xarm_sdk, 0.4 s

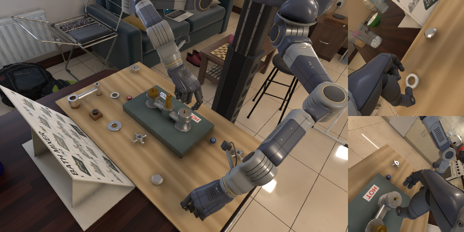R 468 84 188, 0 1 -100, -9 100 1, 56, tips 15 12 124, 23 83 125, 6 83 125, -10 41 66, -22 39 59. L 662 328 40, 1 -1 -100, -87 50 -1, 27, tips 16 -18 106, 16 -76 108, 6 -44 74, -10 -40 66, -21 -39 59. Base. Camera 938 414 713, -53 -43 -73, -68 72 7
right.set_servo_cartesian([468.5, 84.2, 188.1, 179.3, 0.3, -174.8])
right.set_gripper_position(495)
right.move_thumb(15.2, 12.0, 124.3)
right.move_index(23.5, 82.9, 125.3)
right.move_middle(6.3, 83.0, 124.8)
right.move_ring(-10.3, 40.6, 65.7)
right.move_little(-21.5, 39.4, 59.4)
left.set_servo_cartesian([661.8, 327.7, 39.7, -179.2, -0.1, -119.8])
left.set_gripper_position(238)
left.move_thumb(16.5, -17.9, 106.4)
left.move_index(16.2, -75.8, 107.7)
left.move_middle(6.1, -43.6, 74.2)
left.move_ring(-9.7, -40.0, 66.4)
left.move_little(-21.4, -38.8, 59.3)
base.move(0.0, 0.0, 0.0)

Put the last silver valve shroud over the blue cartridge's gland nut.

right.set_servo_cartesian([447.2, 6.6, 201.2, 178.9, 0.6, -177.2])
right.set_gripper_position(514)
right.move_thumb(15.2, 10.0, 124.3)
right.move_middle(6.3, 83.5, 125.3)
right.move_ring(-10.3, 39.6, 66.0)
right.move_little(-20.7, 39.4, 59.8)
left.set_servo_cartesian([661.4, 327.5, 40.0, -179.2, 0.0, -119.7])
left.set_gripper_position(241)
left.move_thumb(16.8, -17.5, 106.3)
left.move_index(16.3, -76.0, 106.9)
left.move_middle(6.1, -43.6, 74.3)
left.move_ring(-9.7, -40.1, 66.5)
left.move_little(-21.2, -38.8, 59.1)
base.move(0.0, -0.1, 0.0)
